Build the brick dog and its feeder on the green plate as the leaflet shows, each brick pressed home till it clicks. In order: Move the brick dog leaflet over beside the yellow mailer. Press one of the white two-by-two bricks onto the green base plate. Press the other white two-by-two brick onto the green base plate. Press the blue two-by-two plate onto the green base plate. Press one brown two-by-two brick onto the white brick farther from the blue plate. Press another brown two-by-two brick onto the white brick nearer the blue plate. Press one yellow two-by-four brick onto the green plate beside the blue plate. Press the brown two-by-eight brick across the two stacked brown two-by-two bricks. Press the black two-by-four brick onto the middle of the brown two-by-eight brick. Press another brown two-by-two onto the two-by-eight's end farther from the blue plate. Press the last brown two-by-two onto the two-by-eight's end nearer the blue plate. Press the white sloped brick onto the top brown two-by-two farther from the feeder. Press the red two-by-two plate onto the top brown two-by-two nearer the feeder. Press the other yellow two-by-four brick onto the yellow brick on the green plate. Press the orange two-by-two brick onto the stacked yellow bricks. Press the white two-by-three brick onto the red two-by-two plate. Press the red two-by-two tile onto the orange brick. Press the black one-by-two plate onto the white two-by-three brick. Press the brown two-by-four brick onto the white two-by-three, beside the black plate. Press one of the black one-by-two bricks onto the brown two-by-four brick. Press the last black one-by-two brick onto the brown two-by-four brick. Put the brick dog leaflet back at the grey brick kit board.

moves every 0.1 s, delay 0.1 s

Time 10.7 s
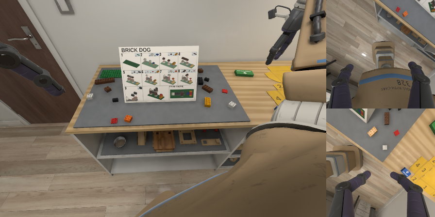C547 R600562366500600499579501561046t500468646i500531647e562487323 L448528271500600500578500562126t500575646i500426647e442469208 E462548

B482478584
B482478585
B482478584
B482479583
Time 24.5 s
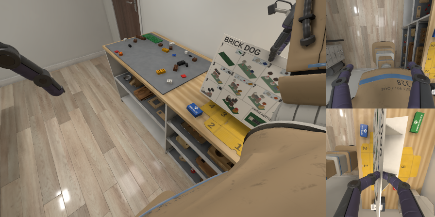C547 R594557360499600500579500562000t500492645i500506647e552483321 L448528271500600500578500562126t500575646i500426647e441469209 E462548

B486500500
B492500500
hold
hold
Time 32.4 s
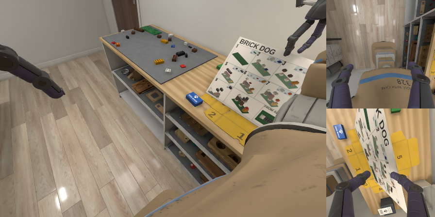C547 R612557363500600501598500521046t500468646i500531646e571484317 L449528270500600500578500562126t500575646i500426647e443470209 E462548

R495528490500529500500
R498521495500521500500
R499512497500512500500
R499505498500506501500
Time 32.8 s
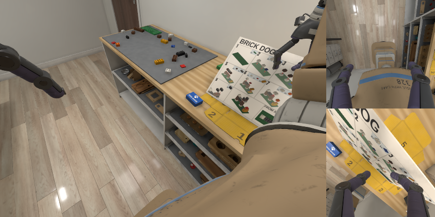C548 R611568360500600500599500484046t500468646i500531646e567485319 L449528270500600500578500562126t500575646i500426647e443470208 E462548

hold
R500498499500500500500
hold
hold
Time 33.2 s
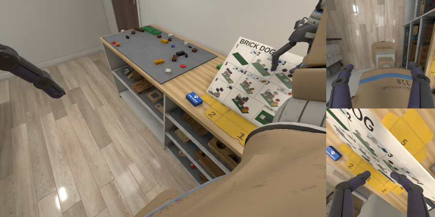C547 R611569360499600500598501480046t500468646i500531646e568485319 L449528270500600500578500562126t500575646i500426647e443470208 E462548

B502501500
B506502500
R499498498 B511502500
B517503500
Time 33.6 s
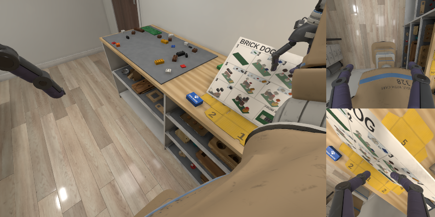C547 R610569360499600500598501480046t500468646i500531646e567485320 L449528270500600500578500562126t500575646i500426647e442470209 E462548

B521505500
B525506500
B529507499
B533508499
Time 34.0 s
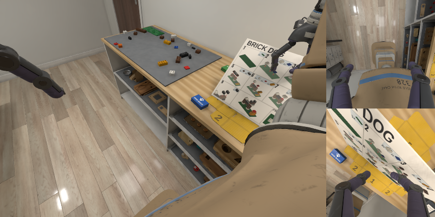C547 R610569360500600500598500480046t500468646i500531646e567485320 L449528270500600500578500562126t500575646i500426647e442470209 E462548

B536509500
B539509500
B543510500
B546511500
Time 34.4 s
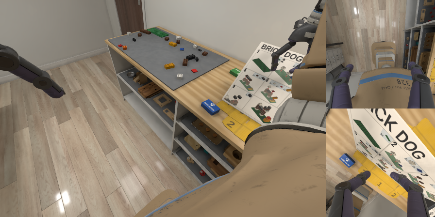C547 R610569360500600500598500480046t500468646i500531646e567485320 L449528270500600500578500562126t500575646i500426647e442470209 E462548

B548512500
B550512499
B551512499
B552512500
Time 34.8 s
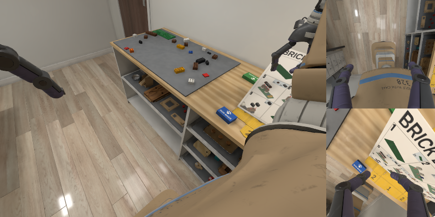C547 R611569360500600500598500480046t500468646i500531646e565485321 L449528270500600500578500562126t500575646i500426647e440470210 E462548

B553512500
B553513499
B552513499
B553513500
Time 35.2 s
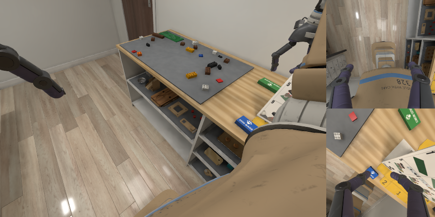C547 R611569360500600500598500480046t500468646i500531646e565485321 L449528270500600500578500562126t500575646i500426647e440470210 E462548

B550511500
B548511500
B546511499
B544511499
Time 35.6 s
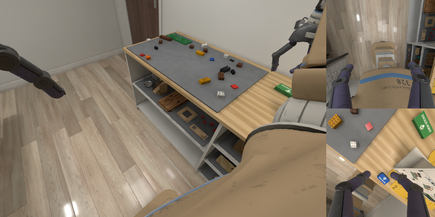C548 R611569360500600500598500480046t500468646i500531646e568485319 L449528270500600500578500562126t500575646i500426647e443470208 E462548

B542510500
B540509500
B536508500
B532508500
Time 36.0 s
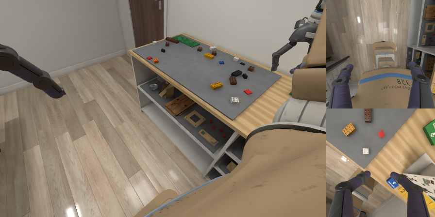C548 R611569360500600500598500480046t500468646i500531646e567485321 L449528270500600500578500562126t500575646i500426647e442470209 E462548

B527507500
B523506499
B519504499
B515503500
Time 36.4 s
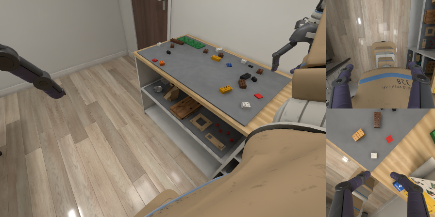C548 R611569359500600500598500480046t500468646i500531646e568485320 L450528269500600500578500562126t500575646i500426647e442470209 E462548

B510502500
B505501500
hold
hold
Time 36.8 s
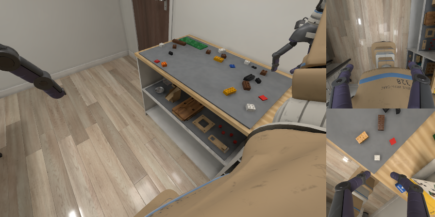C548 R611569359500600500598500480046t500468646i500531646e568485319 L450528269500600500578500562126t500575646i500426647e443470208 E462548

hold
L499500499
hold
hold
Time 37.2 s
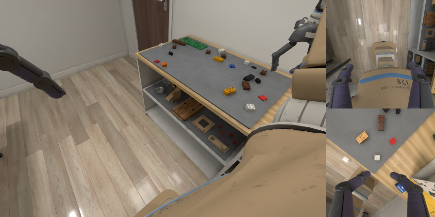C547 R611569360500600500598500480046t500468646i500531646e568485320 L449528270500600500578500562126t500575646i500426647e443470208 E462548

hold
R495505499
R491514500
R490529501
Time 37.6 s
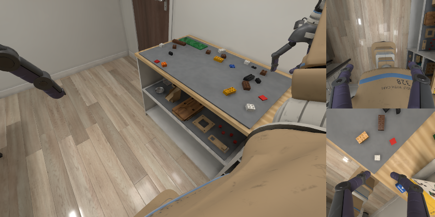C547 R610570360500600500598500480046t500468646i500531646e567486320 L449528270500600500578500562126t500575646i500426647e442470208 E462548

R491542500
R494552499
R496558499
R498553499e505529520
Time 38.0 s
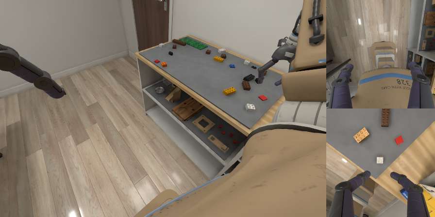C547 R606591361500600500598500480046t500468646i500531646e564497331 L449528270500600500578500562126t500575646i500426647e443470208 E462548

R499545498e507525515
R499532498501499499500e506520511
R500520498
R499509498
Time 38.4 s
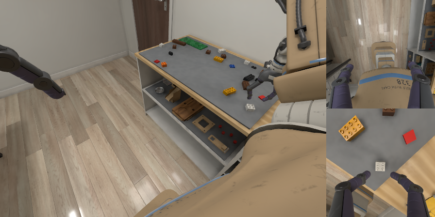C548 R606608360500600500598500481046t500468646i500531646e566504335 L449528270500600500578500562126t500575646i500426647e442470208 E462548

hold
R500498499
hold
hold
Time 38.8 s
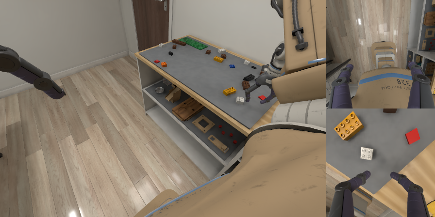C548 R606611360500600500598500481046t500468646i500531646e566506336 L449529270500600500578500562126t500575646i500426647e442470208 E462548

R496498504500502500500
R492497511500504500500
R486498521500506500500
R482501527500508501500
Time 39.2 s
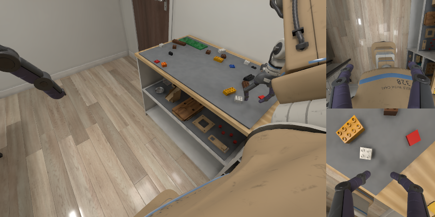C547 R604611364500600500597500477046t500468646i500531646e565507336 L449529270500600500578500562126t500575646i500426647e442470208 E462548

R485512522500508501500
R491521513501505500500
R496520505501503500500
R499514500
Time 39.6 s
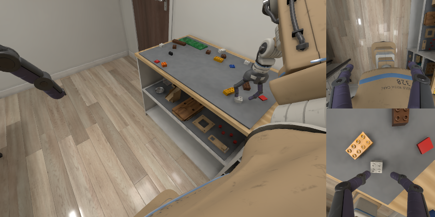C548 R598617373500600500595500468046t500468646i500531646e566513339 L449529270500600500578500562126t500575646i500426647e442470208 E462548

R500506498
hold
hold
hold
